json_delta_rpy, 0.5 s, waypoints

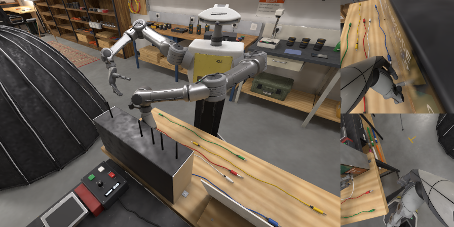R 304 -531 1021, 4 88 -47, 48 -42 -77, 104, tips 9 -10 133, 25 112 135, 7 113 135, -11 113 131. L 579 -270 919, 26 -49 -83, -19 -87 45, 10, tips 17 -33 122, 18 -70 124, 7 -47 71, -11 -45 63. Base. Camera 1075 111 1576, -71 -29 -64, -36 93 -3

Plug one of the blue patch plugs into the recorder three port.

{"right": {"position": {"x": -0.1, "y": 0.2, "z": 0.1}, "thumb": {"thumb_x": 0.0, "thumb_y": 0.1, "thumb_z": 0.0}, "index": {"index_x": 0.0, "index_y": -0.1, "index_z": 0.1}, "middle": {"middle_x": 0.0, "middle_y": -0.1, "middle_z": 0.0}, "ring": {"ring_x": 0.0, "ring_y": -0.1, "ring_z": 0.0}}, "left": {"position": {"x": -13.4, "y": 36.5, "z": 23.9}, "rotation": {"roll": 2.0, "pitch": -3.3, "yaw": -11.1}, "grip": 0.13, "thumb": {"thumb_x": -0.2, "thumb_y": 2.6, "thumb_z": 0.0}, "index": {"index_x": -0.2, "index_y": -1.1, "index_z": -0.3}, "middle": {"middle_x": 0.0, "middle_y": 0.2, "middle_z": 7.9}, "ring": {"ring_x": 0.0, "ring_y": 1.6, "ring_z": 7.2}}}
